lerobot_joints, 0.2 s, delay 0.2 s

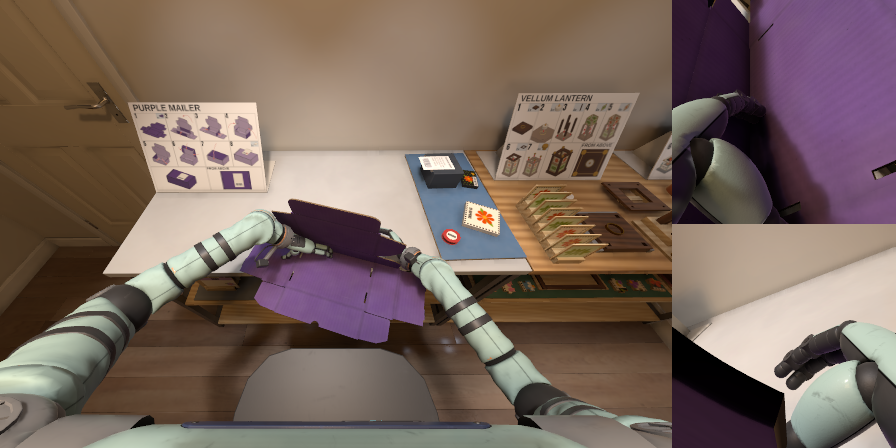R joints 7 24 -21 96 77 -26 34, 468 -96 847, 17 92 -34, 98 -18 0, 55, tips 15 3 103, 18 70 105, 3 70 105. L joints 37 36 -47 90 90 -66 -32, 440 88 797, 9 -1 -100, -6 100 -2, 81, tips 13 32 89, 18 -110 89, 9 -112 90. Torso joints 291. Base. Head 0 49. Camera 108 0 1411, 60 0 -80, 0 -100 0
{"right_j1.pos": 6.7, "right_j2.pos": 23.6, "right_j3.pos": -21.2, "right_j4.pos": 95.7, "right_j5.pos": 77.1, "right_j6.pos": -26.0, "right_j7.pos": 33.8, "right_grip.pos": 68, "right_thumb_x.pos": 15.2, "right_thumb_y.pos": 2.7, "right_thumb_z.pos": 103.0, "right_index_x.pos": 17.6, "right_index_y.pos": 69.8, "right_index_z.pos": 105.2, "right_middle_x.pos": 3.2, "right_middle_y.pos": 69.8, "right_middle_z.pos": 105.2, "left_j1.pos": 36.6, "left_j2.pos": 36.2, "left_j3.pos": -47.3, "left_j4.pos": 89.9, "left_j5.pos": 90.4, "left_j6.pos": -65.6, "left_j7.pos": -32.3, "left_grip.pos": 100, "left_thumb_x.pos": 12.6, "left_thumb_y.pos": 31.5, "left_thumb_z.pos": 88.6, "left_index_x.pos": 18.5, "left_index_y.pos": -110.1, "left_index_z.pos": 89.2, "left_middle_x.pos": 9.1, "left_middle_y.pos": -111.7, "left_middle_z.pos": 90.3, "t1.pos": 291.0, "forward.pos": 0.0, "left.pos": 0.0, "turn_left.pos": 0.0, "pan.pos": 0.1, "tilt.pos": 48.6}

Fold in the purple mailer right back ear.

{"right_j1.pos": 10.8, "right_j2.pos": 31.5, "right_j3.pos": -21.4, "right_j4.pos": 90.4, "right_j5.pos": 106.3, "right_j6.pos": -34.8, "right_j7.pos": 15.1, "right_grip.pos": 71, "right_thumb_x.pos": 12.0, "right_thumb_y.pos": 1.4, "right_thumb_z.pos": 102.8, "right_index_x.pos": 17.6, "right_index_y.pos": 70.7, "right_index_z.pos": 105.1, "right_middle_x.pos": 3.3, "right_middle_y.pos": 69.9, "right_middle_z.pos": 105.2, "left_j1.pos": 36.3, "left_j2.pos": 35.6, "left_j3.pos": -47.4, "left_j4.pos": 88.5, "left_j5.pos": 90.3, "left_j6.pos": -65.2, "left_j7.pos": -33.5, "left_grip.pos": 100, "left_thumb_x.pos": 14.5, "left_thumb_y.pos": 26.7, "left_thumb_z.pos": 93.3, "left_index_x.pos": 17.4, "left_index_y.pos": -110.1, "left_index_z.pos": 89.2, "left_middle_x.pos": 6.6, "left_middle_y.pos": -103.8, "left_middle_z.pos": 94.1, "t1.pos": 290.5, "forward.pos": -0.1, "left.pos": -0.2, "turn_left.pos": 0.0, "pan.pos": 0.0, "tilt.pos": 48.6}
